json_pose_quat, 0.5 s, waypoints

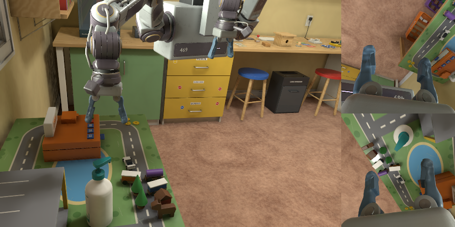R 413 -502 315, 13 -5 -99, -37 -93 0, 72. L 252 -38 412, 0 0 -100, 0 -100 0, 72. Base. Camera 1019 -677 650, -77 46 -45, 47 88 9
{"right": {"position": [0.413, -0.502, 0.315], "rotation": [0.012, 0.979, -0.190, 0.071], "gripper": 0.072}, "left": {"position": [0.252, -0.038, 0.412], "rotation": [0.000, 1.000, 0.000, 0.000], "gripper": 0.072}, "base": [0.000, 0.000, 0.000]}

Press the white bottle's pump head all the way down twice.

{"done": true}
